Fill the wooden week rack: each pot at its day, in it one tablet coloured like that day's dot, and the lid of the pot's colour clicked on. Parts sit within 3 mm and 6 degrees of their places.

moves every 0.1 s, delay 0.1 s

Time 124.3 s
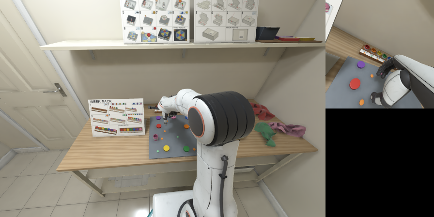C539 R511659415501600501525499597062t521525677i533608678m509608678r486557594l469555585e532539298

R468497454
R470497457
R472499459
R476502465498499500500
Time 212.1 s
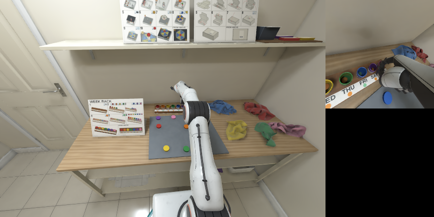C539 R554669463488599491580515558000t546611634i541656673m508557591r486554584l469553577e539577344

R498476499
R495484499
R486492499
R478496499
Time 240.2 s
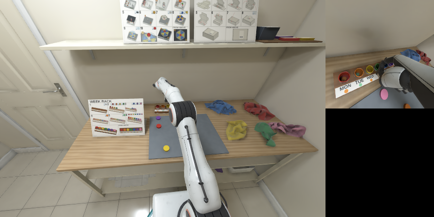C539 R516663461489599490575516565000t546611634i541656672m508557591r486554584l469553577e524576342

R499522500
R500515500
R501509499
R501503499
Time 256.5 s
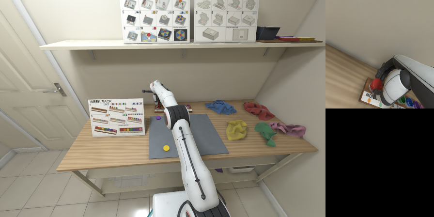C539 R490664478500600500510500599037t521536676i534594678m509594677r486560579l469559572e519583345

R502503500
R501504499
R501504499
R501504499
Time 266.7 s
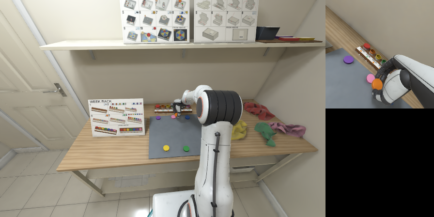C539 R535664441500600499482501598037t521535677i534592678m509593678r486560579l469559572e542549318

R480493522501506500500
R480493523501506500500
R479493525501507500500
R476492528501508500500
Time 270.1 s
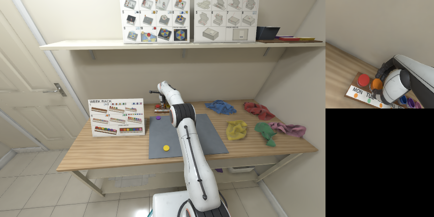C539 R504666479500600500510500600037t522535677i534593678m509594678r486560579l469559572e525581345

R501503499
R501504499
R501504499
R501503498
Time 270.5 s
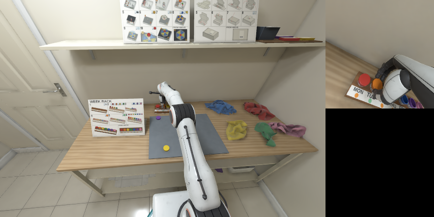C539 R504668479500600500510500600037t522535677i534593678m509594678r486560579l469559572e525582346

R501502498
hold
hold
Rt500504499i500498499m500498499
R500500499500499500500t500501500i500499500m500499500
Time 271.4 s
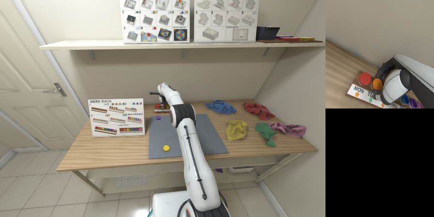C539 R504669479500600500508500600040t522534677i534594678m509595678r486560579l469559572e525582346

R500496499501499500500t500493500i500510500m500508500r500500504l501498504
R500491499t500493500i500510500m500509500r500498505l500498504
R501487500t500496500r500496506l501497508
R501486498r500498507l500499505
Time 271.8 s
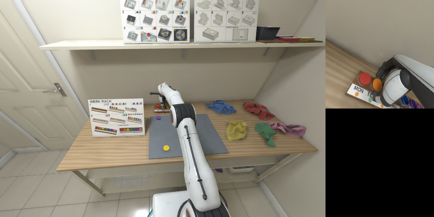C539 R504668479501600500506500600055t521527677i534604678m509603678r486560583l469558575e525581345

R500488490l501500504
R499493480r500500506l501500502
R500498476r500500503l501500502
R500502477r500500503l500500502
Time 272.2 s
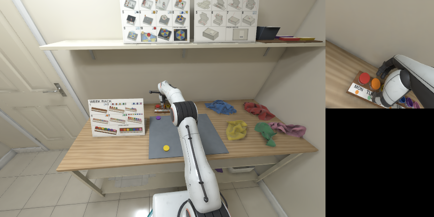C539 R503664475500600501507499600059t521526677i534606678m509606678r486557591l469556581e525575342

R500505486l500500502
R500507495
R501509500t500501500l501499501
R501510500
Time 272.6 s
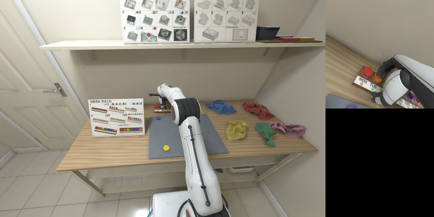C539 R503666469500600501507499600059t521526677i534606678m509606678r486557593l469556584e525569338

R501514498i500501500
R501517498m500502501
R501517497i500503500m500503501
hold
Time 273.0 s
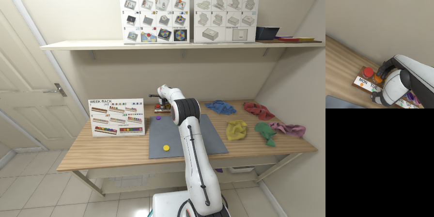C539 R503667471500600503506497600055t521527677i534603677m509603677r486557594l470555584e525570339

Ri500505501m500506502
hold
Ri500506502m501507503
hold
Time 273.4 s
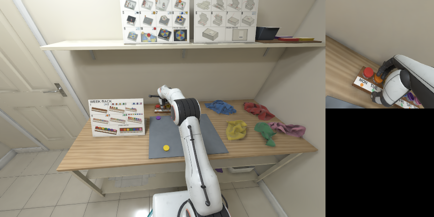C539 R503667471500600504506496600055t521527677i533603677m508603676r486557594l470555584e525570339

R501513497t500498500i501509502m501510503
R501502499t500497500i501511502m501512503
R501488500i501511501m501512503
R501480495497501500500i500508500m500509502
R501476487498503500500i500498499m500499499
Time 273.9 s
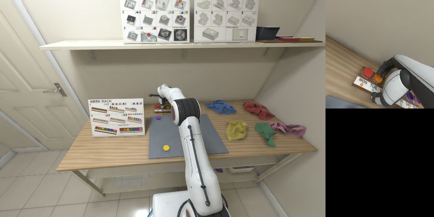C539 R503665470500600501507499600068t521525677i534613679m510614680r486557594l470555584e525570338

R502484473499504500500i500495499m499494498
R503494463500506500500i500495499
R503500457500508500500i500497500m500496499
R503502456499508500500
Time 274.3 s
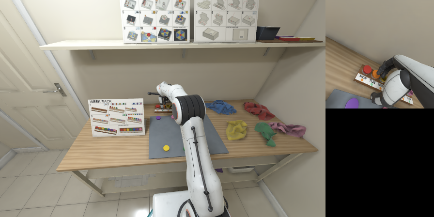C539 R504659460500600501513499599066t521524677i534611678m509611678r486557594l470555584e526560330

R504503455499509500500
R504502455499510500500
R503502452498511499500
R503502452498511499500
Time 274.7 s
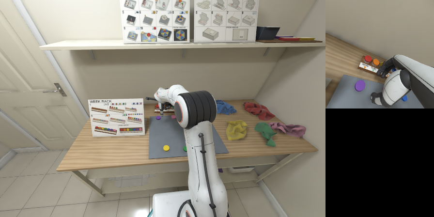C539 R505660441499600502527499596064t521524677i534609678m509609678r486557594l470555584e526549317

R504503449499512500500
R504503447499513500500
R504504445498514500500
R504504445498514500500
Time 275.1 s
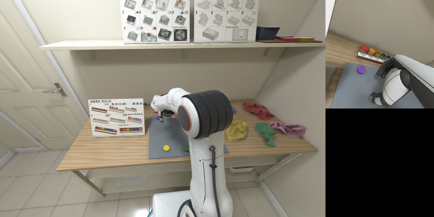C539 R506661420499600502543499590064t521524677i534609678m509609678r486557594l470555584e527542303

R504504447498512499500
R504504445498512499500
R504503445499512500500
R504503447499511500500
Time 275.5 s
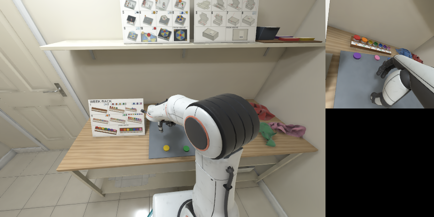C539 R508662396500600501560499580064t521524677i534609678m509609678r486557594l470555584e529537290

R504504448498510500500
R504504452498508500500
R504506461498506500500
R503510469498504500500
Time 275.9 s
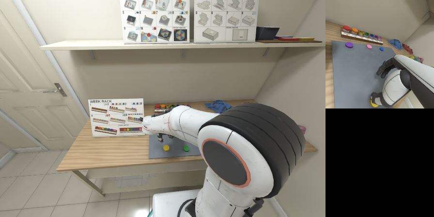C539 R509664374500600502571498570064t521524677i534609678m509609678r486557594l470555584e533534278

R501516480
R501519489
R501516496
R500510499
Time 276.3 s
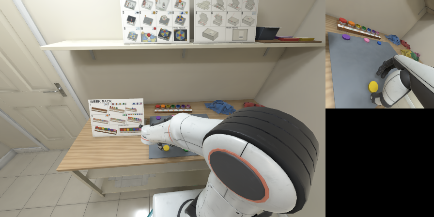C539 R510670365500600501574499567064t521524677i534609678m509609678r486557594l470555584e533534277

hold
R501500500
hold
hold
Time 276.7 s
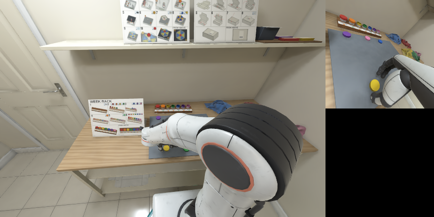C539 R510672365500600500574500567064t521524677i534609678m509609678r486557594l470555584e532535279

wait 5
R500501500
hold
hold
R501499500
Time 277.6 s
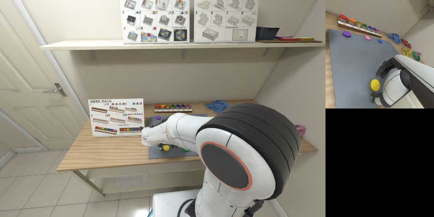C539 R510673365500600500574500567064t521524677i534609678m509609678r486557594l470555584e532535280

hold
R501500500t500502500i500497500m500497500
R500505500t500508500i500491500m500492500
R500511500t500512500i500488500m500488500
R500513500t500512500i500487500m500488500
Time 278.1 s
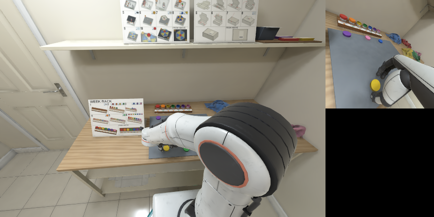C539 R510674365500600500574500567053t521529677i534603678m509603678r486557594l470555584e531535280

R500511500t500511500i500493500m500489500
R501507499t500504500i499494500m500495500
Rt501502499i499498499m500499499
Rt501505498i499497499m500498498r500501497l500501497
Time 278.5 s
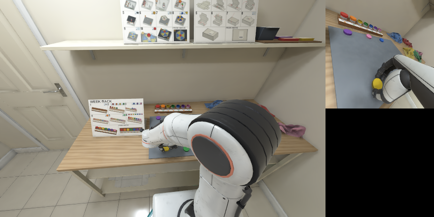C539 R509677365500600500574500567037t521537677i534594679m509595679r486557594l470555584e529535283

R501504499t501507498i499497499r500500496l501501496
Rr500500496
Rr500500496l501501496
R501502499r500500496
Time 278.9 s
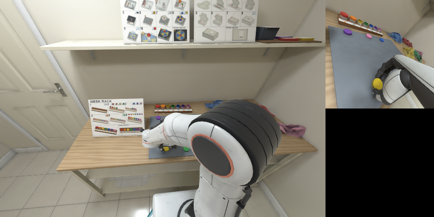C539 R509677365500600500574500567037t521537676i533594678m509595677r486557589l470556580e529535283

R501494500r500501496l500501497
R501485502r500501496l500501497
R501478508500499500500
R502478517500498500500t500506499r499501496l500501497
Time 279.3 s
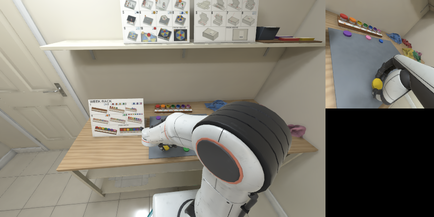C539 R510673366500600500574500568037t521537676i533594678m509595677r486558584l470558576e531535281

R503483532500495500500
R504489544500494500500r499501497l500501497
R504492551500492500500
R504492554501491499500r500502498
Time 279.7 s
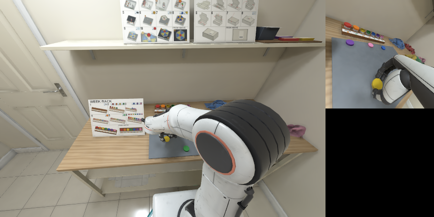C539 R511667381500600499568501573037t521537676i533594678m509595677r486559580l469559573e531535283

R504492555501491499500
R504492555501490500500
R504491554502489500500
R504491554502489500500
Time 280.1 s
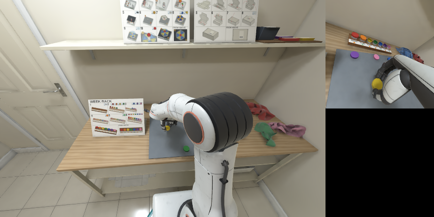C539 R512664405500600498557502582037t521537676i533594678m509595677r486560579l469559572e529539295

R503491554502489500500
R504492554502489501500
R504491554502489501500
R504491554502489500500
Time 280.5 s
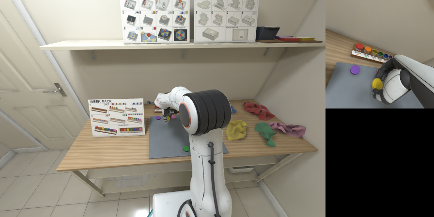C539 R514661429500600498542502591037t521537676i533594678m509595677r486560579l469559572e528544308

R504491552502490500500
R504492550502491501500
R504492549502492501500
R503492550502492500500
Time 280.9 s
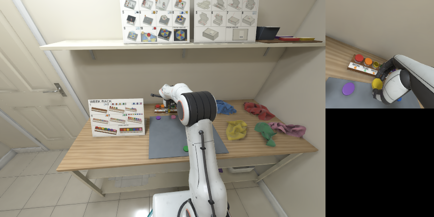C539 R515658451500600498528502596037t521537676i533594678m509595677r486560579l469559572e529553322

R503493548502493500500
R502494544502494501500
R503498537502496501500
R502503530
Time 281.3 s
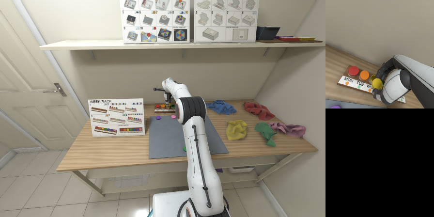C539 R516656471501600498519502598037t521537676i533594678m509595677r486560579l469559572e529566336

R501511519502499500500
R500516510
R500516504
R500510501
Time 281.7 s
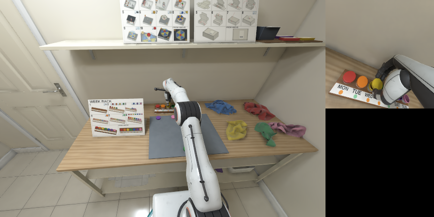C539 R517661479501600499517501599037t521537676i533594678m509595677r486560579l469559572e529577344

R500505499
hold
hold
hold
hold
